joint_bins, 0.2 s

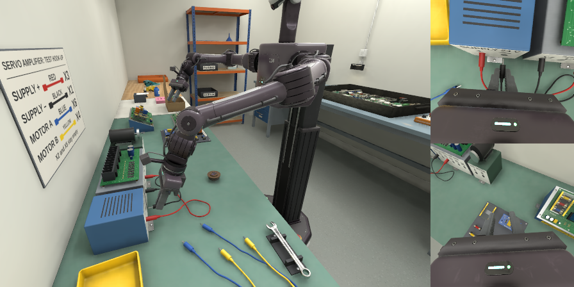R joints 86 84 -84 108 -50 7 82, 553 -323 226, 55 38 -74, 58 -82 0, 32. L joints 88 44 -109 63 -49 -1 112, 677 358 60, 39 1 -92, 2 -100 0, 12. Torso joints 728. Base. Camera 662 891 505, -27 -86 -43, -96 29 0

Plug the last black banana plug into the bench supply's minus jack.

128 128 128 128 128 128 128 75 127 123 128 120 127 131 126 0 128 128 128 128
